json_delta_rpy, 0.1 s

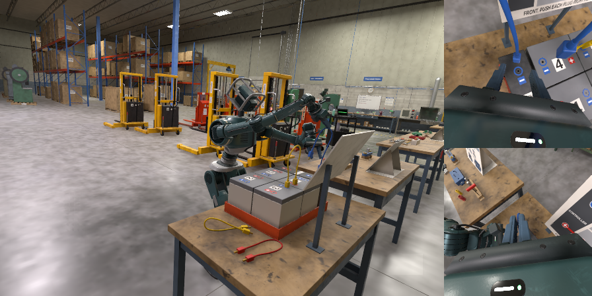R 622 92 527, 36 66 -66, 88 -48 0, 6. L 573 106 327, 54 -33 -77, -53 -85 -1, 50. Base. Camera 1212 -1338 665, -70 69 -22, 69 72 7

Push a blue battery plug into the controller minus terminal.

{"right": {"position": {"x": 0.1, "y": 0.0, "z": -8.1}, "rotation": {"roll": 0.0, "pitch": 0.0, "yaw": 0.2}, "grip": 0.00}, "left": {"position": {"x": 2.6, "y": -1.9, "z": -14.5}}}
